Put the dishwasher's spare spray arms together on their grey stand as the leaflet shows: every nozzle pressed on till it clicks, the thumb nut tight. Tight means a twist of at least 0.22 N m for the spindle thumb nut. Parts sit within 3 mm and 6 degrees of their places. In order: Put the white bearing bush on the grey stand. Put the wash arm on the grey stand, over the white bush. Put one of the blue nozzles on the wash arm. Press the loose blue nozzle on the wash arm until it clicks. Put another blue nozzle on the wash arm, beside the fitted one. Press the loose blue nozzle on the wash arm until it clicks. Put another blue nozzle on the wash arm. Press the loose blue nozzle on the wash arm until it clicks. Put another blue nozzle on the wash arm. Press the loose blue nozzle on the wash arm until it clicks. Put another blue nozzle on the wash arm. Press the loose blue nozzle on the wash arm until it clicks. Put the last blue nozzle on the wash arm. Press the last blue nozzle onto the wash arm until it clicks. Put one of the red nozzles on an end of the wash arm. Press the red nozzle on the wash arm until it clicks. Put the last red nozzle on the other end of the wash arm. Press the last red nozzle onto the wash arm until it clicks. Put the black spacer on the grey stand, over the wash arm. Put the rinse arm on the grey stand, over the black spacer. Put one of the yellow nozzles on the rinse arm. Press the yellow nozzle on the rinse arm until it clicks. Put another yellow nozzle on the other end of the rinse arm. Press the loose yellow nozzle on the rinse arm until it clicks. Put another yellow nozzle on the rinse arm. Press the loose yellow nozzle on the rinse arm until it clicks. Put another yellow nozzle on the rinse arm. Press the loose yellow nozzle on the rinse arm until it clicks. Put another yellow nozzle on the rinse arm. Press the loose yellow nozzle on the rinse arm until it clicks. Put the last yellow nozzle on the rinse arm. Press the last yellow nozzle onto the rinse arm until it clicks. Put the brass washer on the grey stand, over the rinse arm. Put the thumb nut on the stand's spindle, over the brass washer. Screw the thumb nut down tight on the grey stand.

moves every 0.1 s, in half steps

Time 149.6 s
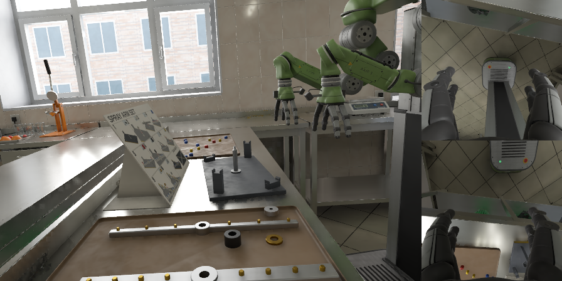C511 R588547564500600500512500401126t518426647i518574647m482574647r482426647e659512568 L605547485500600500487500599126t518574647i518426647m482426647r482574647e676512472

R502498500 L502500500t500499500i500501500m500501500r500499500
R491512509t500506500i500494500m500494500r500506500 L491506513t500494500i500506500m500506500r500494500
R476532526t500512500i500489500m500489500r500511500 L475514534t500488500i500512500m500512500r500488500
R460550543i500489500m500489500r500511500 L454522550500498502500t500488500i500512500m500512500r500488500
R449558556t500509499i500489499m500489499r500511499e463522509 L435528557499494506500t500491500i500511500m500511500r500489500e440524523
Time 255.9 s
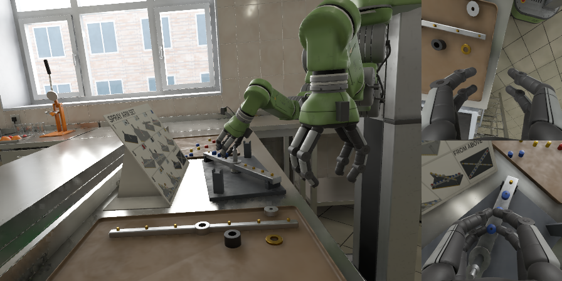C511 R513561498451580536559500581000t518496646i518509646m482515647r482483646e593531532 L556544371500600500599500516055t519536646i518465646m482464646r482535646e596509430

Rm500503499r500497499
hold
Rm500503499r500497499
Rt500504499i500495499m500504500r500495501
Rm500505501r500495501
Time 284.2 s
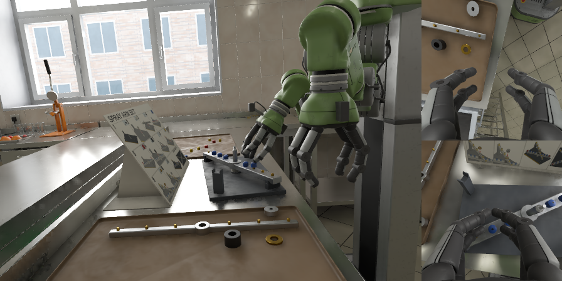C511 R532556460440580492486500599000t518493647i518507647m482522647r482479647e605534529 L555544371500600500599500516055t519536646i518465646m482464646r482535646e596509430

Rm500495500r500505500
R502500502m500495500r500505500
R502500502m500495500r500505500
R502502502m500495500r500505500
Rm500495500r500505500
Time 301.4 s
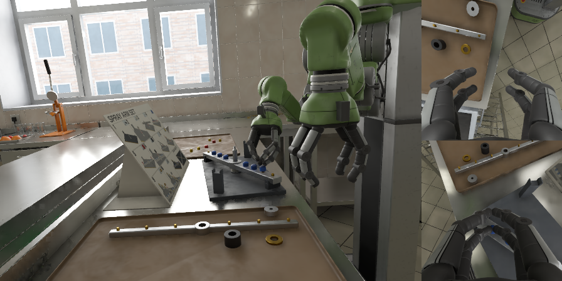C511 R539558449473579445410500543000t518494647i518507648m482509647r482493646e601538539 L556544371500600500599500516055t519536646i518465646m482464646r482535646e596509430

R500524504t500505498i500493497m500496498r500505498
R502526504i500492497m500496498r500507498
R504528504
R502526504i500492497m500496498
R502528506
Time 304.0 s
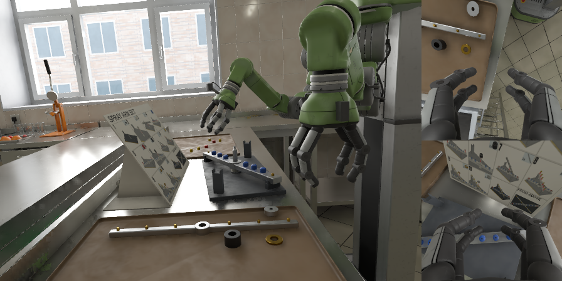C511 R502539502446580474457501590034t518475646i518525646m482525647r482475647e591532549 L555544371500600500599500516055t519536646i518465646m482464646r482535646e596509430

R477500604500532502500
R477504604500532500500
R477504604502532500500
R479504604502532500500
R483506603502530500500
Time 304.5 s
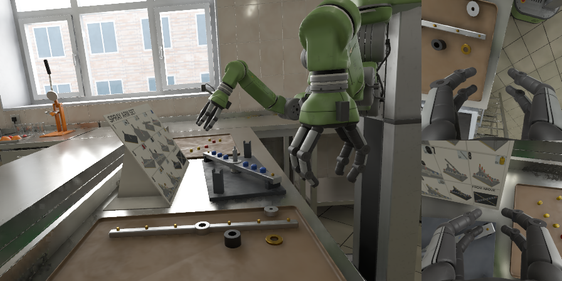C511 R495541531441580490485501599034t518475646i518525646m482525647r482475647e592534557 L555544371500600500599500516055t519536646i518465646m482464646r482535646e596509430

R483506605502530500500
R483506605502532500500
R487508603500532500500
R487510603500530502500
R489510605502530502500
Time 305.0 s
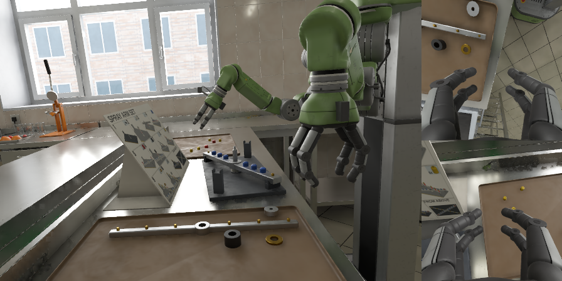C511 R490543560440580508514501599034t518475646i518525646m482525647r482475647e591536564 L556544371500600500599500516055t519536646i518465646m482464646r482535646e596509430

R491510605502530500500
R491510605500530500500
R491512605500530500500
R495514605502530500500
R497514604502532500500
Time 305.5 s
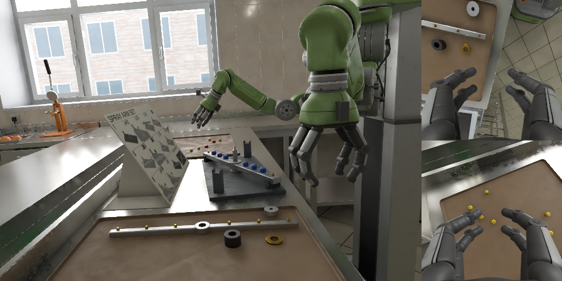C511 R488547588445580524541500591034t518475646i518525646m482525647r482475647e589536571 L555544371500600500599500516055t519536646i518465646m482464646r482535646e596509430

R499514604502530500500
R501516606502530500500
R505516606500530502500
R507518604500530502500
R513522601502528500500
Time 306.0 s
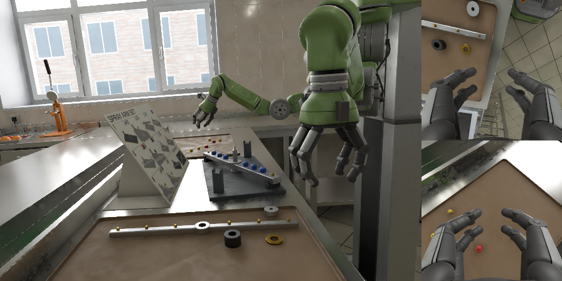C511 R488552618454580539565500576034t518475646i518525646m482525647r482475647e585536579 L556544371500600500599500516055t519536646i518465646m482464646r482535646e596509430

R517522603502528500500
R522526599500528500500
R532528596500528502500
R545532583502524502500
R554534565502520500500
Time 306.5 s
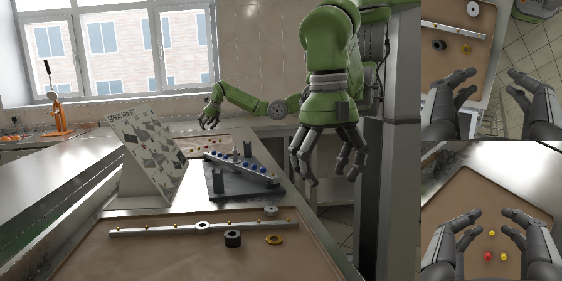C511 R497560643465580549581500558034t518475646i518525646m482525647r482475647e585537586 L555544371500600500599500516055t519536646i518465646m482464646r482535646e596509430

R557530538500514500500
R551522517500506500500
R530512506
hold
hold
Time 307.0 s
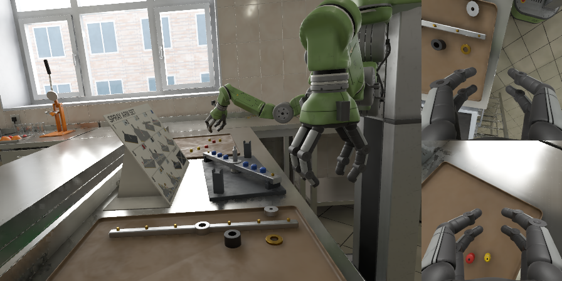C511 R505564646467580551584500555034t518475646i518525646m482525647r482475647e592541586 L556544371500600500599500516055t519536646i518465646m482464646r482535646e596509430

hold
hold
hold
R504498500 B500504500
B501515501
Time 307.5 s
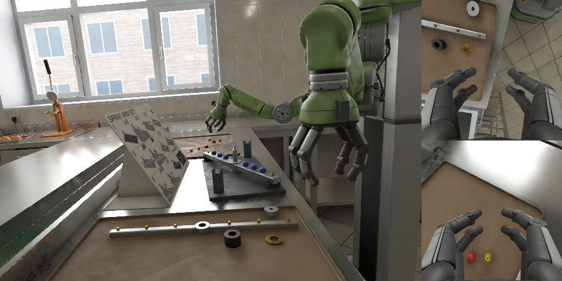C511 R505564646467580550584500555034t518475646i518525646m482525647r482475647e592541586 L556544370500600500599500516055t519536646i518465646m482464646r482535646e596509430

R502498498 B501529501
B501539502
B501541502
B501535502
B501521501
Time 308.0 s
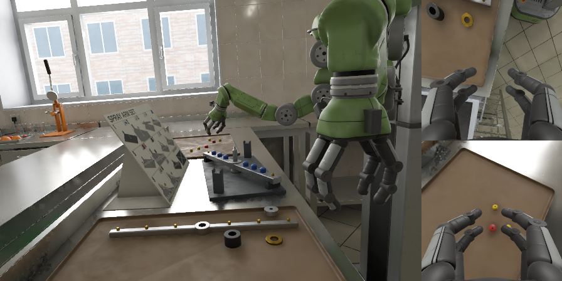C511 R503563623467579551583499555034t518475646i518525646m482525647r482475647e591541567 L555546348500600501599500516055t519536646i518465646m482464646r482535646e596509411

hold
hold
hold
hold
hold
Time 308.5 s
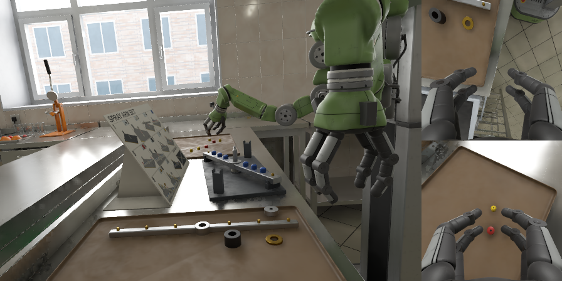C511 R503564626467580550583500555034t518475646i518525646m482525647r482475647e590541566 L555544351500600500599500516055t519536646i518465646m482464646r482535646e596509410

hold
hold
hold
hold
hold
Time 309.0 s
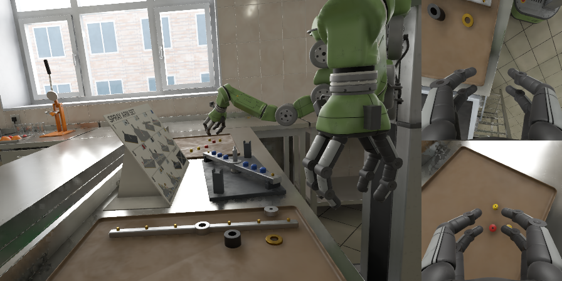C511 R503564625467580550583500555034t518475646i518525646m482525647r482475647e590541565 L555544350500600500599500516055t519536646i518465646m482464646r482535646e596509409

R502508502500512500500t500496500i500504500m500504500r500496500
R500516500500524500500
R500522502500528500500 L502500498
R502522504500526502500
R502512504500516502500
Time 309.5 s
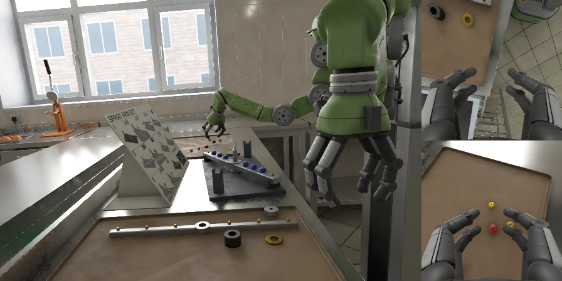C511 R503569625477580556593500537041t518471646i518529646m482529647r482471647e587541565 L555545349500600500599500516055t519536646i518465646m482464646r482535646e596509409

R502504502500506500500
hold
hold
R502498502
hold
R502504502t500505500i500496500m500495500r500506500
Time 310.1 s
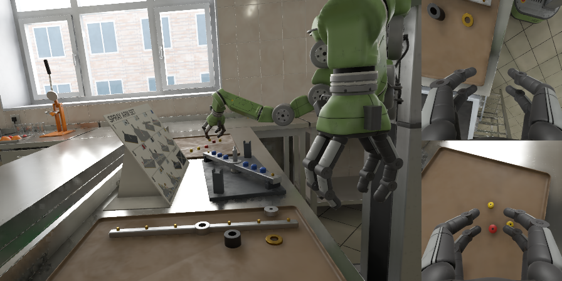C511 R503569625478580556593500536042t518471646i518529646m482529647r482471647e586541565 L555544349500600500599500516055t519536646i518465646m482464646r482535646e596509409

R504514504
R504520504i500496500m500495500
R504522504t500505500i500496500m500495500r500506500
R502518502t500505500i500496500m500495500r500506500
R502510502i500496500m500495500r500506500
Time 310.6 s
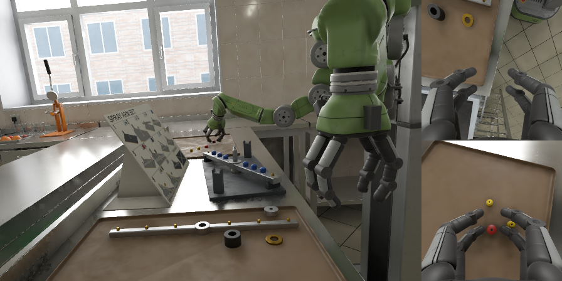C511 R504574626478580556593500536028t518479646i518523646m482522647r482479647e587542565 L555544350500600500599500516055t519536646i518465646m482464646r482535646e596509409

R502504500t500505500i500496500m500495500r500506499
R502502500t500504500i500496500m500495500r500506499
Rt500504500i500496500m500495500r500506500
Rt500504500i500496500m500495500
Rt500504500i500496500m500499500r500499500
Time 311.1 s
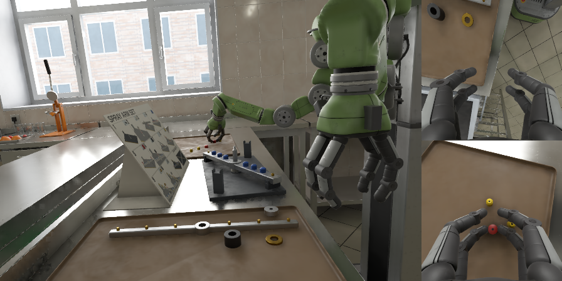C511 R504574626478580556593500536015t518486646i518517646m482518647r482485647e588543564 L555544349500600500599500516055t519536646i518465646m482464646r482535646e596509409

Rt500504500i500496500
Rt500504500i500496500m500500499
Rt500504500i500496500
Rt500504501i500496501
Rt500504500i500496500
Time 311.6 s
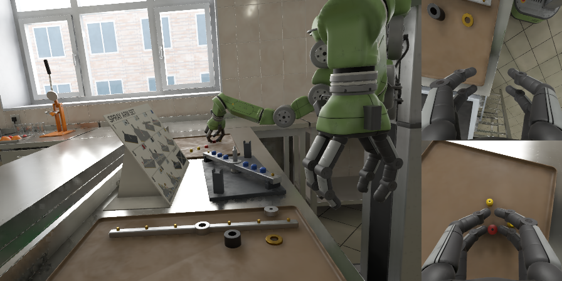C511 R504574626478580556593500536004t518492647i518512647m482518647r482484647e587543564 L555544350500600500599500516055t519536646i518465646m482464646r482535646e596509409

Rt500505500i500495500
Ri500494500
R504488498t500502500i500495500
R504462494i500499500m500499500r500501500
R505438478t500504498i500495497m500495498r500505498
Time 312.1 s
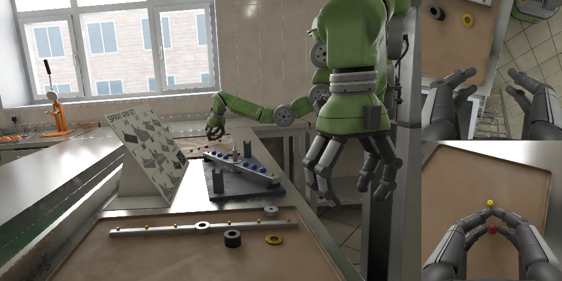C511 R504569625478580556593500536000t518495647i518509647m482518646r482484647e587542564 L555544350500600500599500516055t519536646i518465646m482464646r482535646e596509409

R505430454
R506432432500498500500t500505498i500494497m500495498r500506498
R503440418500496500500m500495499r500505499
R501454408500496498500
R498466402500496498500
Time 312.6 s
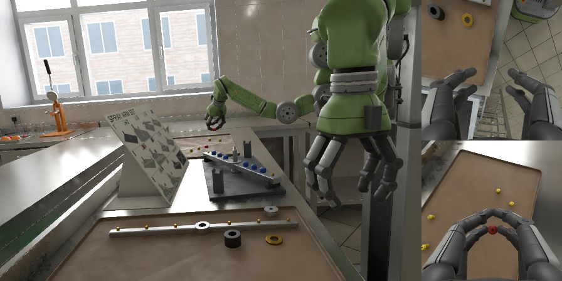C511 R504553603476579556592500539000t518496647i518508647m482517646r482485646e588538558 L555544349500600500599500516055t519536646i518465646m482464646r482535646e596509409

R496476398500496500500
R496484398498494500500
R496490396498494498500t500503498i500495498
R494494396500494498500
R494498396500494500500
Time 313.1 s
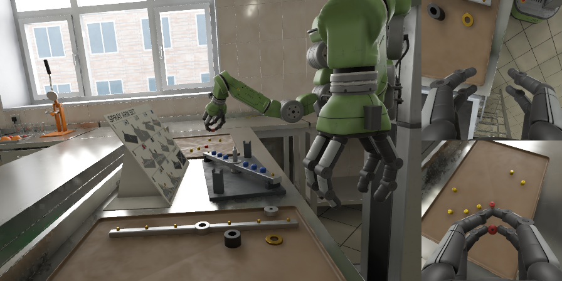C511 R503550575473579555590500544000t518496646i518508647m482517646r482485646e588535548 L555544349500600500599500516055t519536646i518465646m482464646r482535646e596509409

R494502396498494500500i500496498
R496506396498494500500
R496510398498494500500
R496512398498494500500
R496514398500494500500t500502499
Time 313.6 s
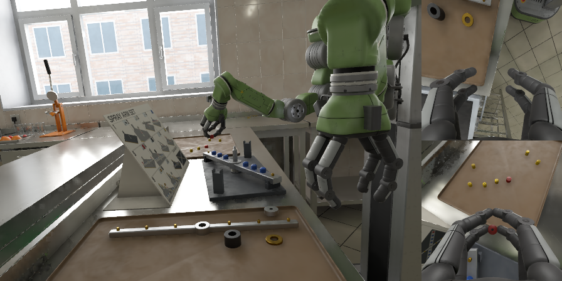C511 R501552548470579553587500548000t518496646i518508646m482517646r482485646e587533537 L555544349500600500599500516055t519536646i518465646m482464646r482535646e596509409

R496514402500494500500
R499516406498494500500
R499514420
R502512438498498500500
R504508460
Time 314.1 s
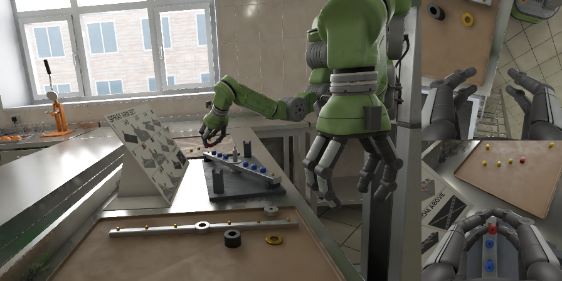C511 R500557523469579552586500552000t518495646i518508646m482517646r482485646e584531527 L555545349500600500599500516055t519536646i518465646m482464646r482535646e596509409

hold
R502500500
hold
R502498502
R502498502
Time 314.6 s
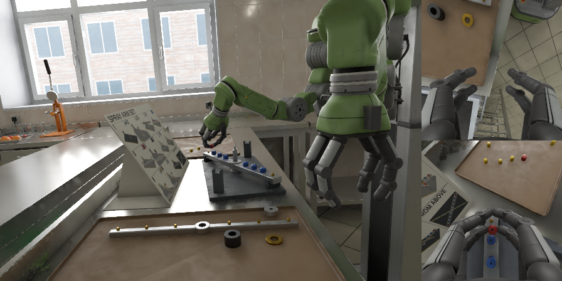C511 R500557522469580552586500552000t518495646i518508646m482517646r482485646e584531526 L555544350500600500599500516055t519536646i518465646m482464646r482535646e596509409

R495500510
R485504521
R483508523
R489510519
R497510512
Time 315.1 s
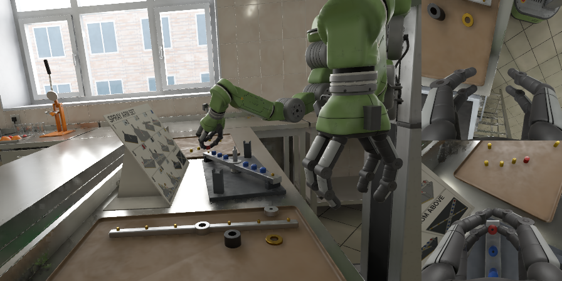C511 R497559526469580552586500552000t518495646i518508646m482517646r482485646e582532528 L555544350500600500599500516055t519536646i518465646m482464646r482535646e596509409

R500510506
R502508502
R502506502
R502506502i500497499
hold
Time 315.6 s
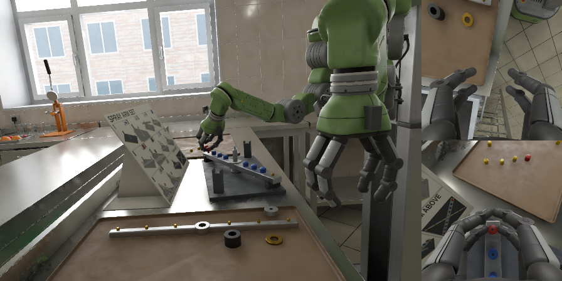C511 R497561527469580552586500552000t518495646i518508646m482517646r482486646e582533528 L555544349500600500599500516055t519536646i518465646m482464646r482535646e596509409

hold
Ri500496498m500503500r500497500
Rm500503499r500497499
hold
Rt500503498i500495498m500503499r500497499
Rt500504499m500505501r500495501
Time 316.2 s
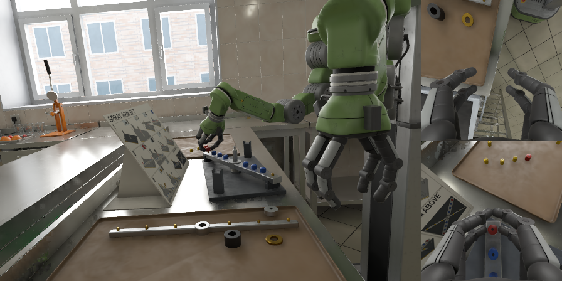C511 R496561527469580552586500552000t518495646i518508646m482520645r482482645e582533528 L555544349500600500599500516055t519536646i518465646m482464646r482535646e596509409

Rr500494501
hold
hold
hold
R502478502
R502460502
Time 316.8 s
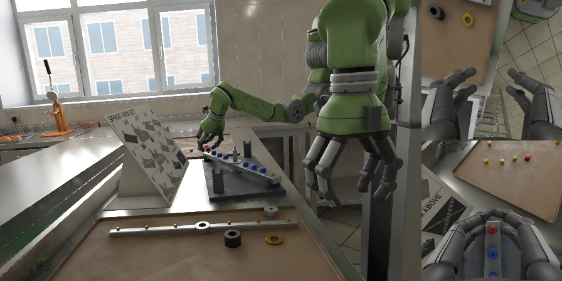C511 R496560527469580552586500552000t518496647i518508646m482524646r482477646e582532528 L555544349500600500599500516055t519536646i518465646m482464646r482535646e596509409

R504470502
hold
hold
hold
Rt500500501i500496500m500495500r500504500
Rt500500501
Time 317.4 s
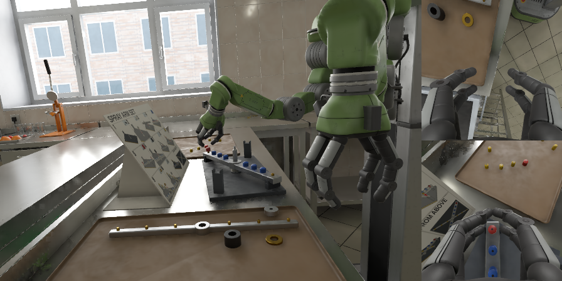C511 R497556527469580552586500552000t518495647i518508647m482522647r482478646e582531528 L555544349500600500599500516055t519536646i518465646m482464646r482535646e596509409

R502500502t500501500r500504500
Rt500501499m500495500r500504500
R502502502i500496499m500495500r500504500
Rm500495500r500504500
Rm500495500r500505500
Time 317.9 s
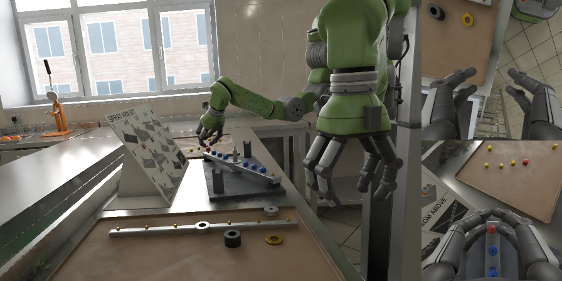C511 R497557527469580552586500552000t518494648i518507647m482515647r482484646e582531528 L555544349500600500599500516055t519536646i518465646m482464646r482535646e596509409

R502500502m500495500r500504500
R502502502m500495500r500505500
R502502502m500495500r500505500
R502506502m500495500r500505500
R504512502m500495500r500505500
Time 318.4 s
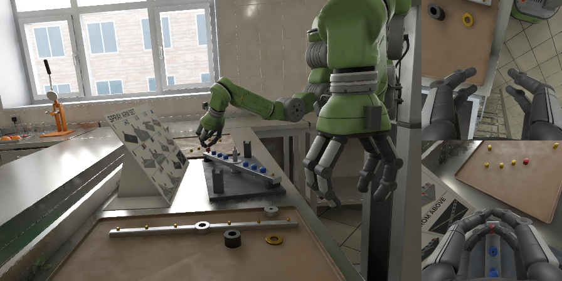C511 R497558527468579552586500552000t518494648i518507647m482509647r482491647e582531528 L555544349500600500599500516055t519536646i518465646m482464646r482535646e596509409

R504516502m500499500r500505500
R504520500t500503499m500499500r500501500
R502524500t500506498i500492497m500494498r500504498
R502524500
R502522500
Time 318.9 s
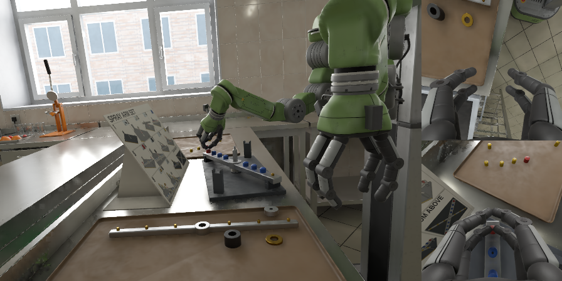C511 R497559527468579552586501552000t518495647i518507647m482510647r482492646e582533528 L556544349500600500599500516055t519536646i518465646m482464646r482535646e596509409

R502526502i500493497
hold
Rt500504497
hold
Ri500494497
R502522502t500504498
R502508502t500497500i500502499m500499499r500498500
R502488504t500484500i500514500m500510500r500487500
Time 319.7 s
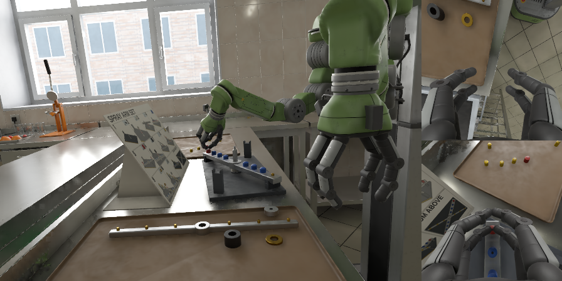C511 R497560527468580552585500552000t518494647i518507647m482510647r482492646e582532528 L556544350500600500599500516055t519536646i518465646m482464646r482535646e596509409

R500464508500498500500t500477500i500523500m500518500r500480500
R501444520500496502500t500479499m500519500r500481500
R505444552500486500500t500488500
R505456580500476500500t500496500
R504480598500468500500m500502500
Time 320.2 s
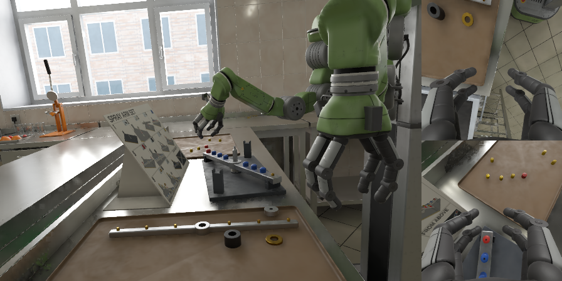C511 R497548536463580548579500561043t518470647i518529647m482529646r482472646e584531533 L555544349500600500599500516055t519536646i518465646m482464646r482535646e596509409

R502502606500466500500
R502518606500466500500t500501500i500499500
R502524604500466500500
R502532604502468500500
R500536602502470502500
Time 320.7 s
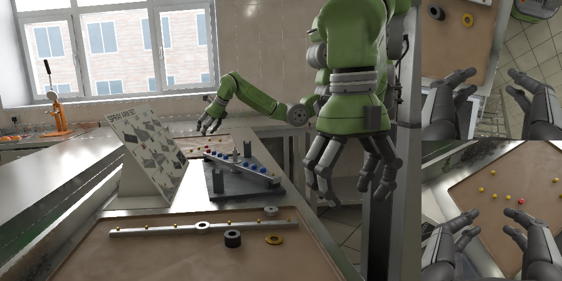C511 R496553565450580534556500583042t518471647i518529647m482529647r482471646e595540548 L555544349500600500599500516055t519536646i518465646m482464646r482535646e596509409

R498540600500474502500
R496544598500476500500
R493544593500480500500
R491544585500486502500
R488538567500492502500
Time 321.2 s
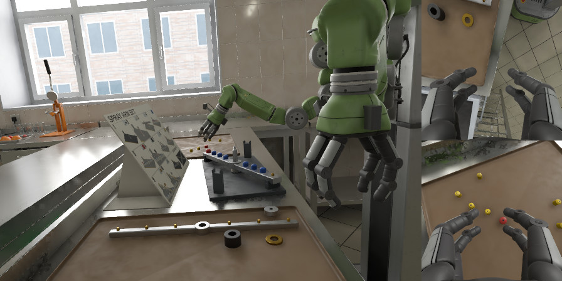C511 R494565590444580523537500593042t518471647i518529647m482529647r482471646e598545557 L555544350500600500599500516055t519536646i518465646m482464646r482535646e596509409

R489528549500496500500
R494516526500498500500
hold
R502500502
hold
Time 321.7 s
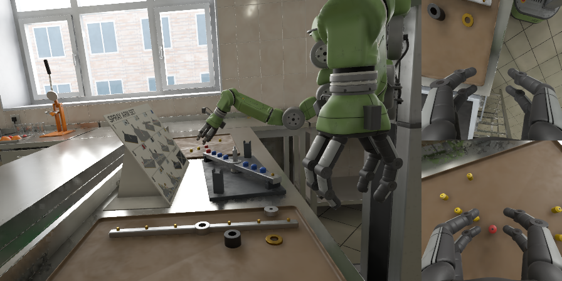C511 R492569596444580521535500594042t518471647i518529647m482529647r482471646e596545560 L555544350500600500599500516055t519536646i518465646m482464646r482535646e596509409

hold
hold
R502500500
hold
R502500500
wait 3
R500508502t500505500i500494500m500495500r500504501
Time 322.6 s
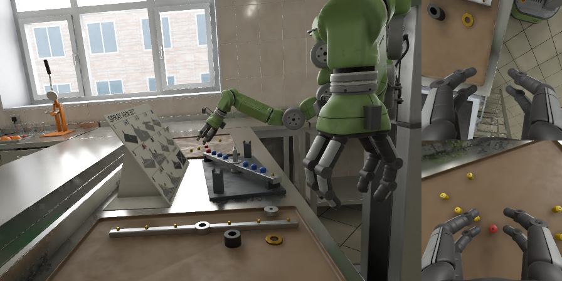C511 R492569596444580521535500594042t518471647i518529647m482529647r482471646e596545560 L555544349500600500599500516055t519536646i518465646m482464646r482535646e596509409

R500518504
R502522504t500505500m500495500r500504500
R502520504t500505500i500494500m500495500r500506500
R502514502t500505500i500494500m500495500r500506500
R502508502t500505500m500495500
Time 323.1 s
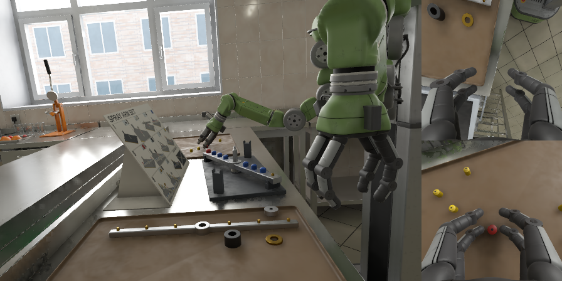C511 R492574596444580521535500594024t518479647i518520647m482521647r482478647e597547560 L555544350500600500599500516055t519536646i518465646m482464646r482535646e596509409

Rt500505500i500494500m500495500r500506500
Rt500505500i500494500m500495500r500506500
Rt500505500i500494500m500495500r500506500
Rt500505500i500494500m500495500r500506500
Rt500505500i500494500m500495500r500506500
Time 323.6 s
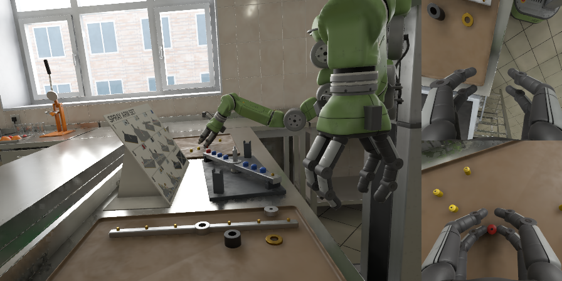C511 R492574596443580521535500594009t518487647i518512647m482516647r482484647e597547560 L555544349500600500599500516055t519536646i518465646m482464646r482535646e596509409

R502502502t500505500i500494500m500500499r500501500
Rt500505500i500494499m500500499r500501499
Rt500505500i500495499
Rt500505500
Rt500502498i500496498m500495498r500506498
Rt500505497i500491496m500490497r500512496
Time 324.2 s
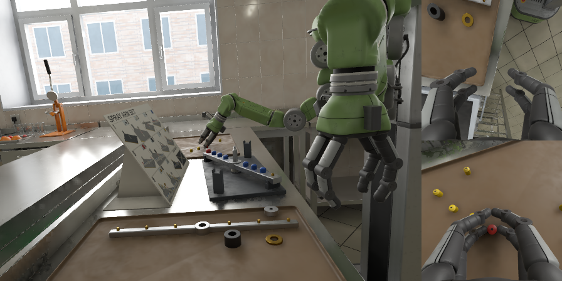C511 R492574596443580521535500594000t518493647i518506647m482517646r482484647e597547560 L555544349500600500599500516055t519536646i518465646m482464646r482535646e596509409

R500496500t500502498i500495497m500494498r500507498
R496474496t500502499i500496498m500495499
R489450487500498500500
R486440459500494500500
R488444431500490500500
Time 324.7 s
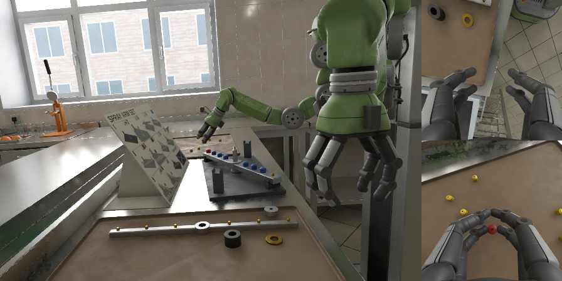C511 R490566592443580520533500594000t518493646i518505646m482516647r482485647e594544559 L555544350500600500599500516055t519536646i518465646m482464646r482535646e596509409

R495452416500486500500
R501460408500484500500
R506466403500482500500
R510472401498480500500
R514476401498480500500
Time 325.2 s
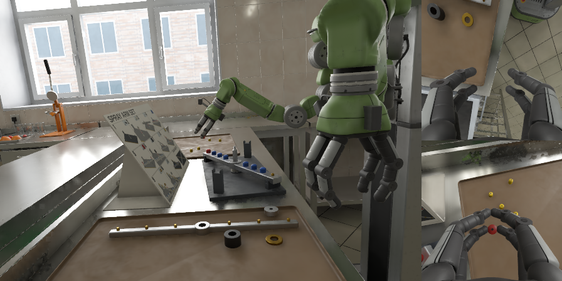C511 R490555566441580512519499598000t518492646i518505646m482516647r482485647e595542553 L555544349500600500599500516055t519536646i518465646m482464646r482535646e596509409

R516478401498480500500
R518480401498478500500
R520484403500478500500
R522486403500476500500
R524486402498476500500
